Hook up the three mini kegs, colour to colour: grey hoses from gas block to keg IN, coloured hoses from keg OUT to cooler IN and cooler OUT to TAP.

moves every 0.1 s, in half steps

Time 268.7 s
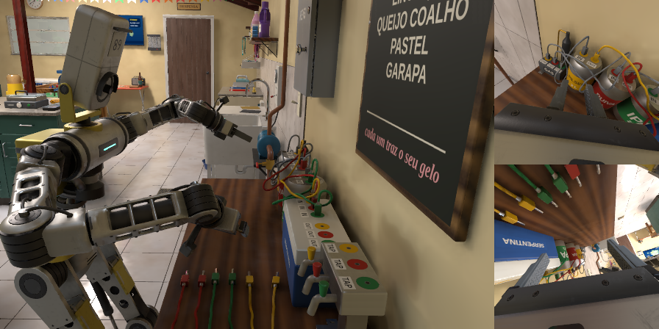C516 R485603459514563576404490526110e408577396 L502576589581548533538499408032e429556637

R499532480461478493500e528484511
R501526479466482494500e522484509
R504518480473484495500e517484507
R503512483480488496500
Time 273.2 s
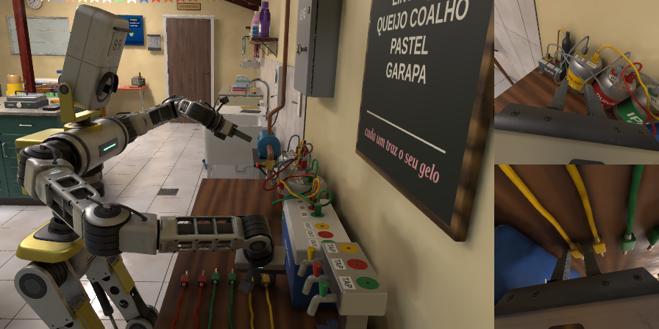C516 R513636454517585550402508518024e433582415 L502576589581548533538499408032e429556637

R500500500500500500490
R500500500500500500476
hold
hold
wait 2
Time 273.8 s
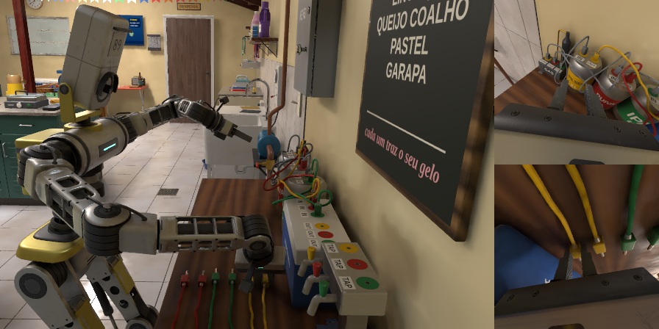C516 R513636454517585550402508518017e433582415 L502576589581548533538499408032e429556637

R497488499
R496474500497498499500
R492462497491494495500
R492456497485488492500
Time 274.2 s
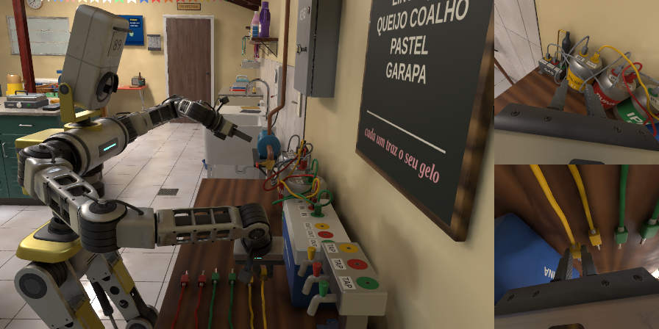C516 R511630454517587546402512514017e432580413 L502576589581548533538499408032e429556637

R496454502479484488500
R501456506475480486500
R506456508475478486500
R510456511473480486500
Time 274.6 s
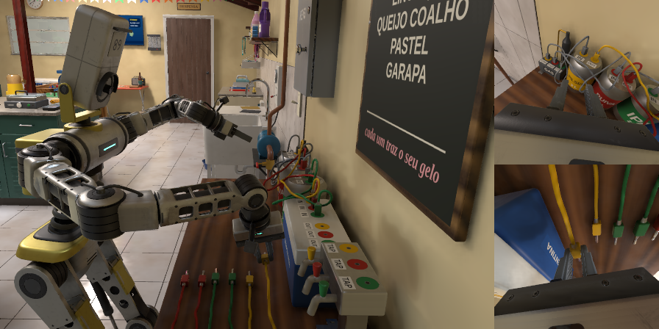C516 R512620455521592532403523496017e432573413 L502576589581548533538499408032e429556637

R512456512473480486500
R513456513473478486500
R513456513473478486500
R513454513474480484500
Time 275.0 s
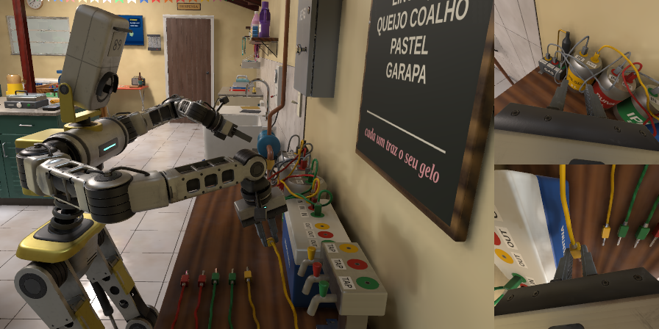C516 R515610458527595516408531475017e436566416 L502576589581548533538499408032e429556637

R514454511474480484500
R512454512473480486500
R513454513473480486500
R515454513474478484500
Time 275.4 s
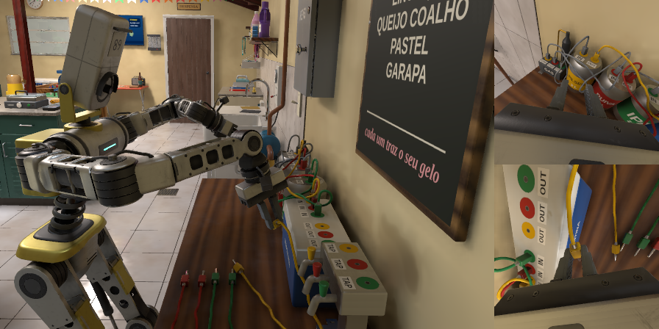C516 R518599461537593502418534454017e438560420 L502576589581548533538499408032e429556637

R515454513474478484500
R513454513473480486500
R515454513473480486500
R517456512473480486500 L500500500
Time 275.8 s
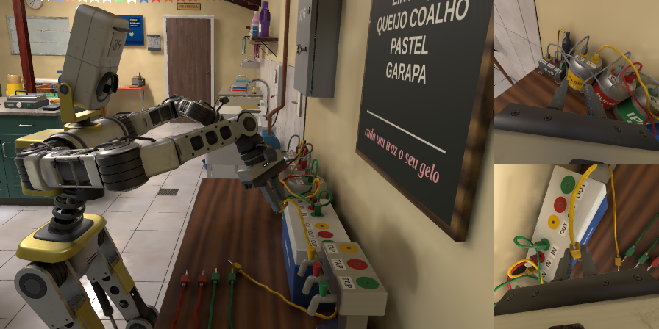C516 R521589464547588491430531435017e440554424 L502576589581548533538499408032e429556637

R521464507475480486500
R527472505474478484500
R535482498474478484500
R539490494473480486500
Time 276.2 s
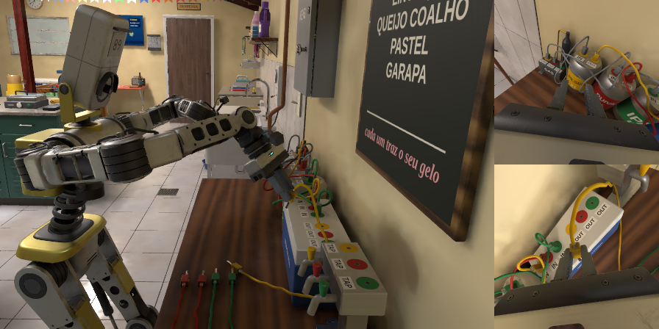C516 R528584464559579483446523419017e441551427 L502576589581548533538499408032e429556637

R544498490473480486500
R547502488474480484500
R548506485474480484500
R548506485475480486500
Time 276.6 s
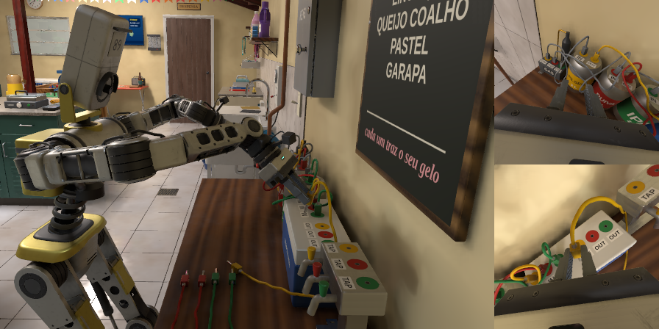C516 R539585461571567478461511409017e442552430 L502576589581548533538499408032e429556637

R546506489476480487500
R538504490479482488500
R525504492487488491500
R516502497493494495500
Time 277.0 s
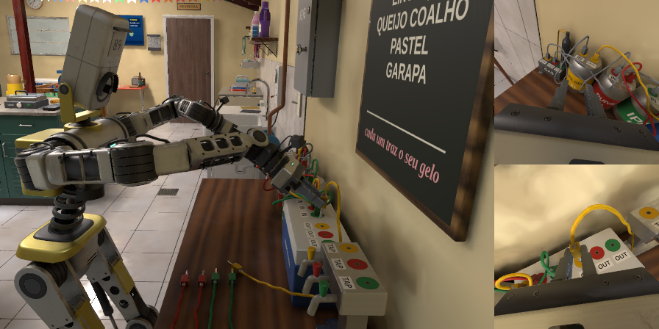C516 R546586459578559478472501404017e444554431 L502576589581548533538499408032e429556637

R508500498496498497500
hold
hold
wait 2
R500492500
